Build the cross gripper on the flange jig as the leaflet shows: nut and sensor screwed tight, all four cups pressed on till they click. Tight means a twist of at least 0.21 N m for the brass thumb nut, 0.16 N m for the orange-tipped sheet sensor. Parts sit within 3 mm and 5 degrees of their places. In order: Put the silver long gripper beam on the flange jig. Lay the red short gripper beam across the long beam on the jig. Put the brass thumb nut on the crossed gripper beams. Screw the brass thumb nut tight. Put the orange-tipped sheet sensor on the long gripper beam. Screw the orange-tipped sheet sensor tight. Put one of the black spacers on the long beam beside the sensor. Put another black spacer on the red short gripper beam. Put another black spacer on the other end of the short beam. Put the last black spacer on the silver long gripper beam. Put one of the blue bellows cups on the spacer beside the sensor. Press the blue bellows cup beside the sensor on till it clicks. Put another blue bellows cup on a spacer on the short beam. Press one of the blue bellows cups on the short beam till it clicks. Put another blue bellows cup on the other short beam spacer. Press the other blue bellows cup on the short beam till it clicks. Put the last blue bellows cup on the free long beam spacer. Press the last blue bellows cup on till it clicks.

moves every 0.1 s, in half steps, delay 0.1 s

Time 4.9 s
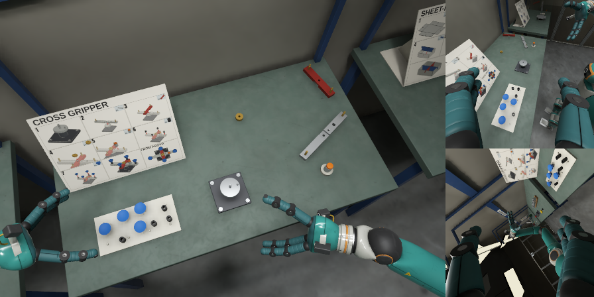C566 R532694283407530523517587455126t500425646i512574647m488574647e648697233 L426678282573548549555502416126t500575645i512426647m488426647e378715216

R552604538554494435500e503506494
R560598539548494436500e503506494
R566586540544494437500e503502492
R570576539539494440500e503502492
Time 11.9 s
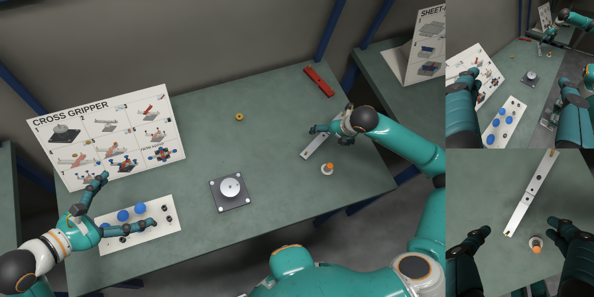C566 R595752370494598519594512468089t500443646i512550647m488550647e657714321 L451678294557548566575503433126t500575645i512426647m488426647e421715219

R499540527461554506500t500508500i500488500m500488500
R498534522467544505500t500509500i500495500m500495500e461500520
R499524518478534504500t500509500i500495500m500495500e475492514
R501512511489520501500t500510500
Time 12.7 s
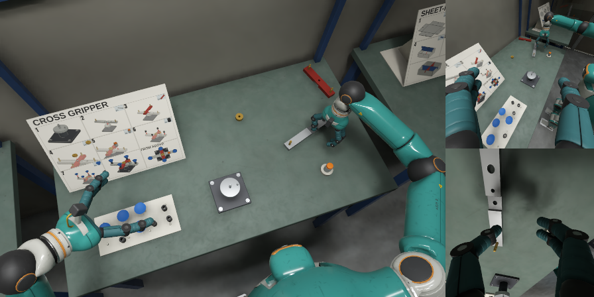C566 R594761376492599491571500429057t500461645i512535646m488535646e648715326 L451678294557548566574503433126t500575645i512426647m488426647e421715219

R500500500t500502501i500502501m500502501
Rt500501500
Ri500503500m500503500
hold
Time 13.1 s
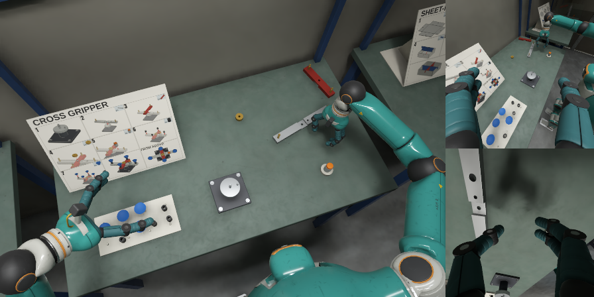C566 R594761376491599491571500429054t500464645i512535647m488535647e648716326 L451678294557548566574503433126t500575645i512426647m488426647e421715219

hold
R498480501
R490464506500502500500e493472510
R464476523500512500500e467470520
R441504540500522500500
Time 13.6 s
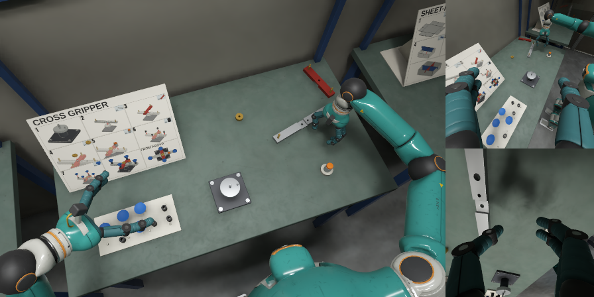C566 R593757377491599491569500428055t500464645i512535647m488536647e645711328 L451678294557548566574503433126t500575645i512426647m488426647e421715219

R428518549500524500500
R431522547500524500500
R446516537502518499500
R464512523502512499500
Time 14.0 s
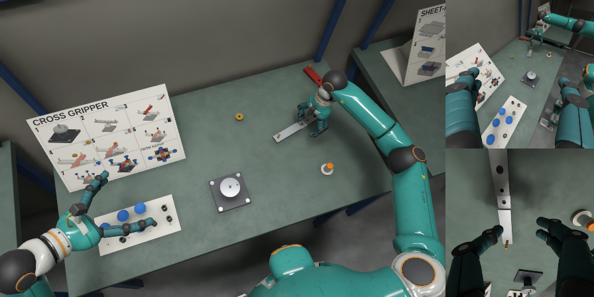C566 R578760387490599492556499417055t500463645i512536647m488536647e628711333 L451678295557548566575502433126t500575645i512426647m488426647e421715219

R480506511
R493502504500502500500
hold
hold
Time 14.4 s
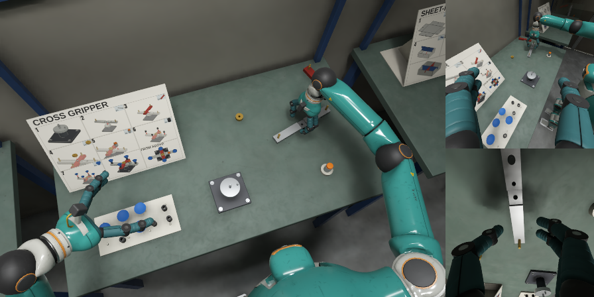C566 R574761390490599493552500415055t500463645i512536647m488536647e624711333 L451678294557548566575503433126t500575645i512426647m488426647e421715219

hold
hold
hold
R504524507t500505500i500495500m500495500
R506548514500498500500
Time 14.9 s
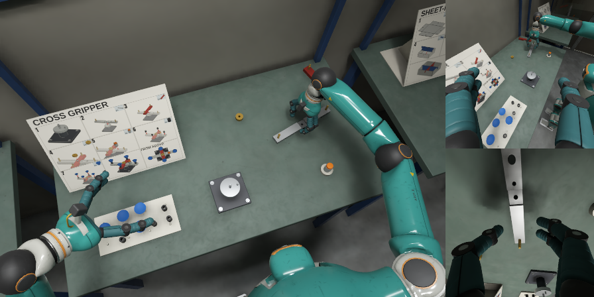C566 R574762390490599494552500415055t500464645i512535647m488535647e624711333 L451678294557548566574503433126t500575645i512426647m488426647e421715219

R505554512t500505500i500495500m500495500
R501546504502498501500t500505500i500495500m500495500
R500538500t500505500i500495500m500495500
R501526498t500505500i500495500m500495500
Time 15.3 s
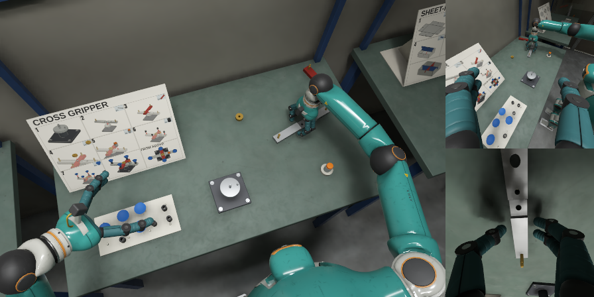C566 R575774392490599494554500416041t500470645i512529647m488529647e622716333 L451678295557548566574502433126t500575645i512426647m488426647e421715219

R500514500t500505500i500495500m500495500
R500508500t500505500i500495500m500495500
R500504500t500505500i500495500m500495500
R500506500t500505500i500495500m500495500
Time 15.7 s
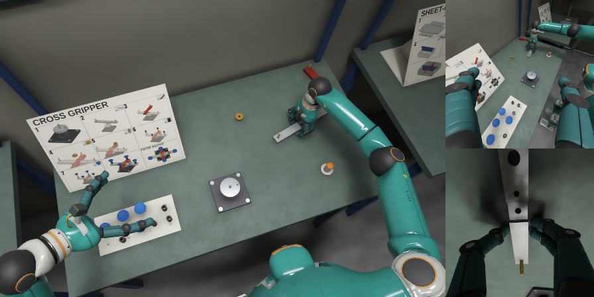C566 R575775392490599494554500416031t500476645i512524646m488523647e622717333 L451678294557548566574503433126t500575645i512426647m488426647e421715219

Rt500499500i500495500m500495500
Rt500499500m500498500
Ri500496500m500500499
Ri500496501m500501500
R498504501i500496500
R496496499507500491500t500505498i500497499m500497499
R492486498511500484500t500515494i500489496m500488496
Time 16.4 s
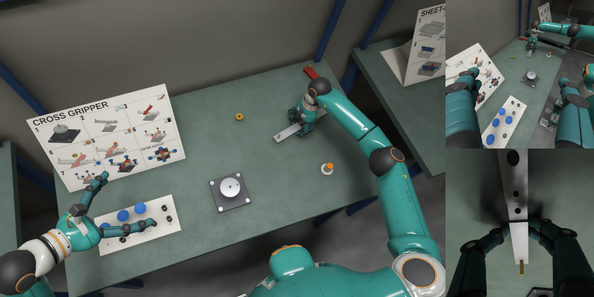C566 R575775391490599494554500416029t500475646i512521647m488522647e622717333 L451678294557548566574502433126t500575645i512426647m488426647e421715219

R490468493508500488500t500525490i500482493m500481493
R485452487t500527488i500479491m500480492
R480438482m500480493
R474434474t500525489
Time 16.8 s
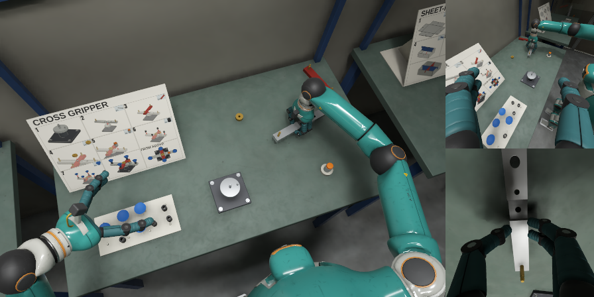C566 R573768389499600499554500416024t500479644i512520646m488520646e622712333 L451678294557548566574503433126t500575645i512426647m488426647e421715219

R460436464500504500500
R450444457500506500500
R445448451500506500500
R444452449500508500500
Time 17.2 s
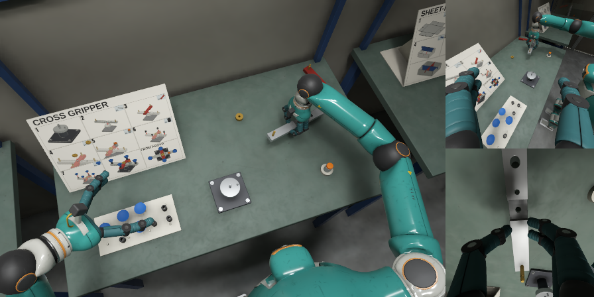C566 R565756383498600499551500414024t500479644i512520646m488520646e622709334 L451678295557548566574503433126t500575645i512426647m488426647e421715219

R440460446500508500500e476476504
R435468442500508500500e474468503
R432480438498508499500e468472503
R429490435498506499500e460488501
